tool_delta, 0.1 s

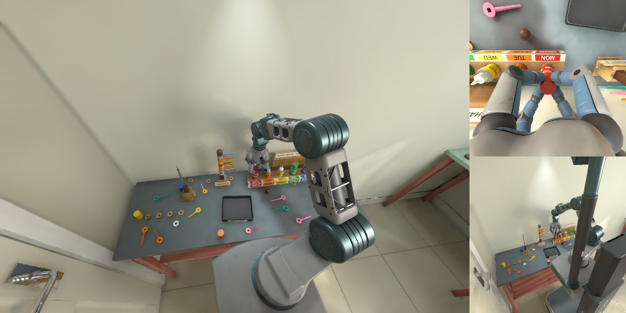R 110 679 541, 0 100 0, -80 0 60, 20, tips 0 -20 155, 21 0 156, 0 19 157, -19 0 157. Base. Camera 788, 0 73 68, 100 0 0

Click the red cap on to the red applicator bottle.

R500500494500500500485t500534475i451500455m500451453r549500453 B500500500
